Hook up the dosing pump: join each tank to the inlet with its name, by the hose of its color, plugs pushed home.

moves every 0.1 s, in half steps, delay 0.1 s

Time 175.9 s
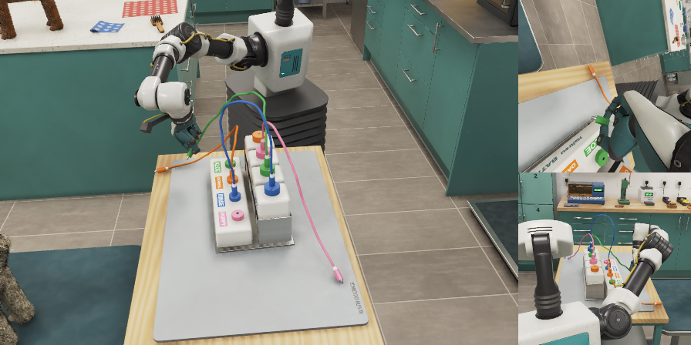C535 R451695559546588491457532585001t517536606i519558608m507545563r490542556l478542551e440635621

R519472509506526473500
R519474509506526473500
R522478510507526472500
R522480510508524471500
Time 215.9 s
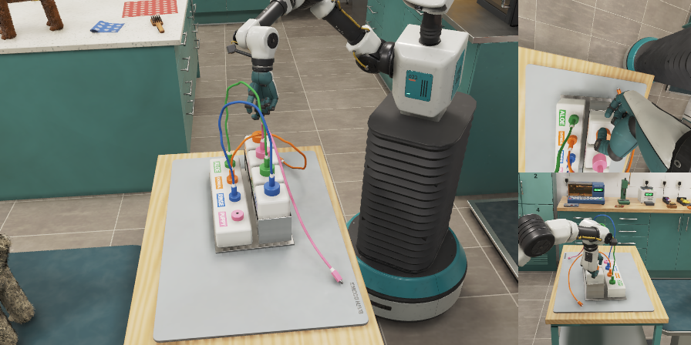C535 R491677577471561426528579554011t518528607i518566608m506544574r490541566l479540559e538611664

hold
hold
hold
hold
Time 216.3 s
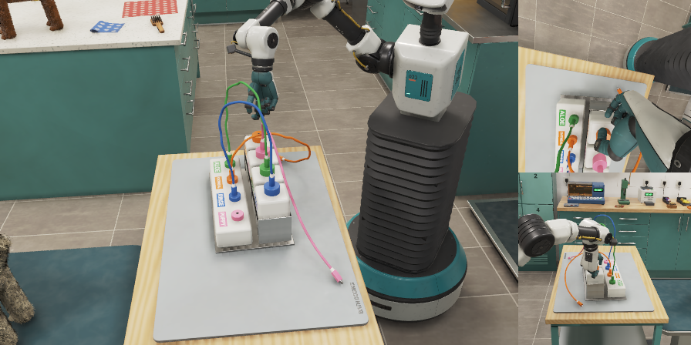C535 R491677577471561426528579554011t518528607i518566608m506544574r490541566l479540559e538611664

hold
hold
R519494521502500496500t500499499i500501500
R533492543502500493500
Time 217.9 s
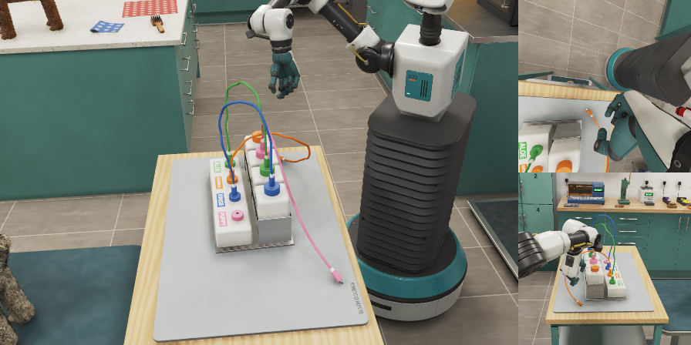C535 R510674603479569430539571559013t518527606i518567608m506544574r490541566l479540559e539615693

B501501501
B506507510
B514516523
B519522532
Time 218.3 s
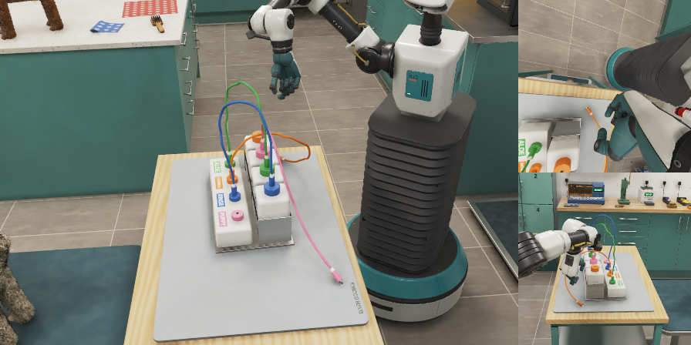C535 R511674599481568430538571559013t518527606i518567608m506544574r490541566l479540559e539615690

B516520528
B508510514
hold
hold
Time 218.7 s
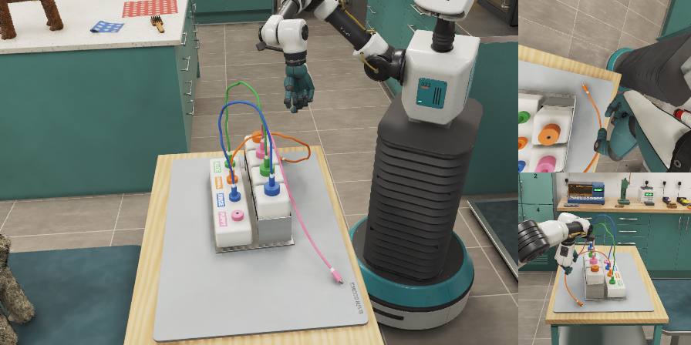C535 R520674579485570430534570563013t518527606i518567608m506544574r490541566l479540559e540614673

hold
R505500493501500501500
R508498488
hold
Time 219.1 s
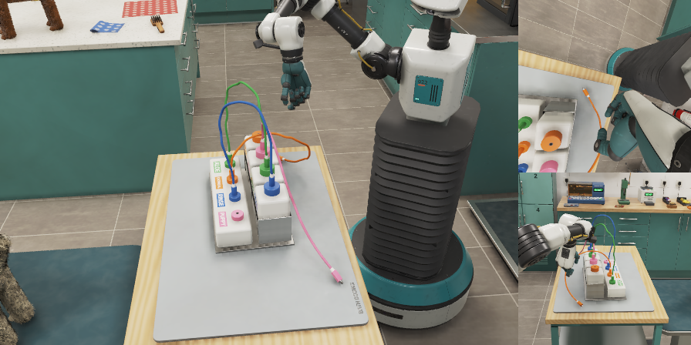C535 R518674583485569429534571562013t518527606i518567608m506544574r490541566l479540559e540615674

hold
hold
hold
R503498500
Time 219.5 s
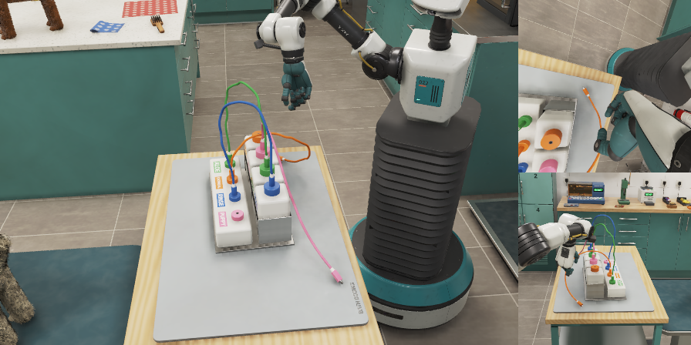C535 R518674583485569429534571562013t518527606i518567608m506544574r490541566l479540559e540615674

R503502500503498492500
R500508503505498482500
R496514504506496473500
R493518504507496469500
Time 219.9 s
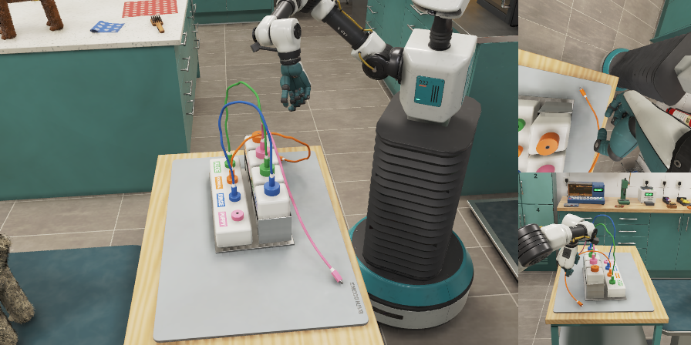C535 R518676583491571431539567564013t518527606i518567608m506544574r490541566l479540559e539616673

R491520505509496465500
R494522505509498465500
R496522504509498465500
R494524505509498465500
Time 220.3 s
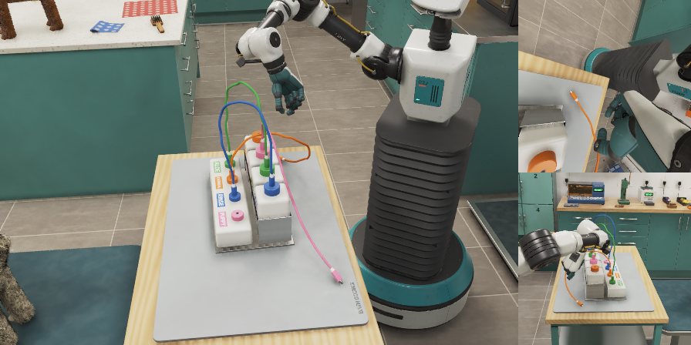C535 R517681584511575435552551568013t518527606i518567608m506544574r490541566l479540559e534620667

R494526505512500465500
R493530504512500465500
R494532503512502465500
R493538501512502465500
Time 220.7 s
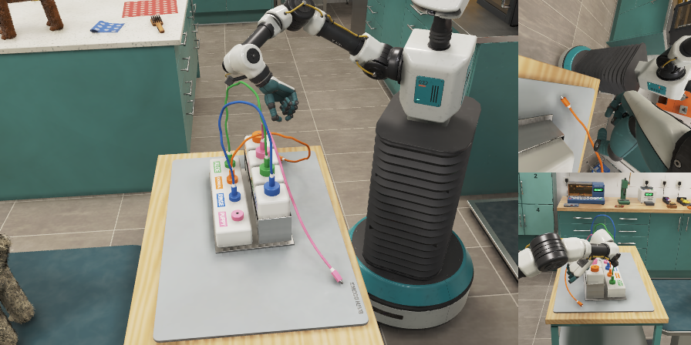C535 R516687585531575442562530572013t518527606i518567608m506544574r490541566l479540559e529626659

R494544500513502467500
R494554500513502469500
R496568498511502474500
R497576497510502478500
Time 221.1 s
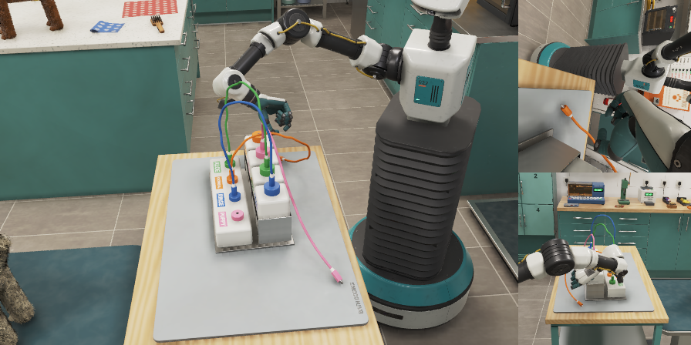C535 R515698585548571448568508573013t518527606i518567608m506544574r490541566l479540559e525635648

R499568499
R501552501
R504526502
hold
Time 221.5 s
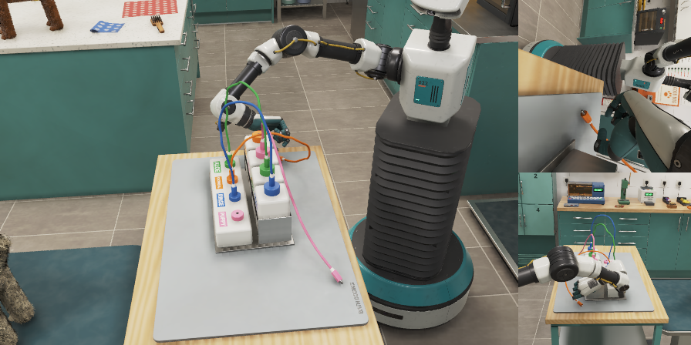C535 R514711584553569450569500573013t518527606i518567608m506544574r490541566l479540559e523644641

hold
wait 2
R503502500
R506510500
R507518499
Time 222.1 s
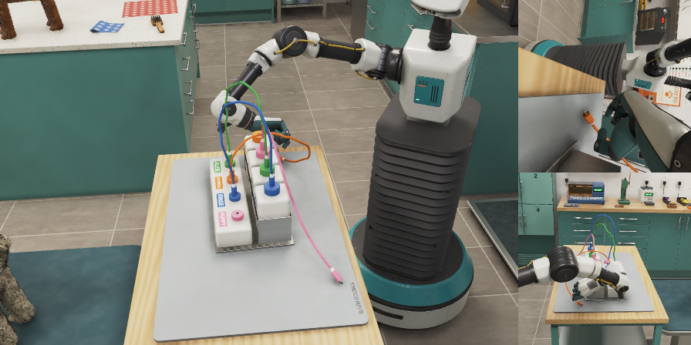C535 R514712584552569450569500572013t518527606i518567608m506544574r490541566l479540559e523644640

R509524498500498500500
R507524499
R504522499
R503516500
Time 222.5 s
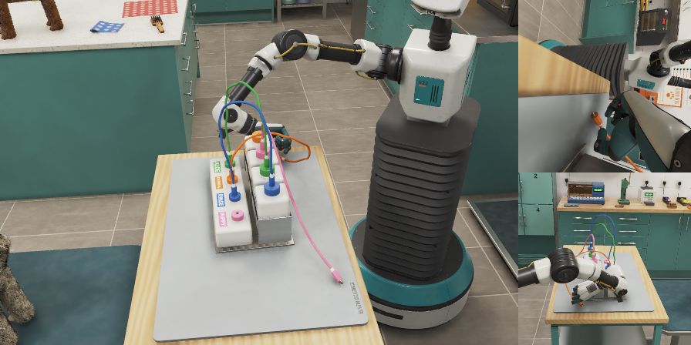C535 R515717584553569451568500573013t518527606i518567608m506544574r490541566l479540559e522646638

R501512501
hold
hold
R504496502
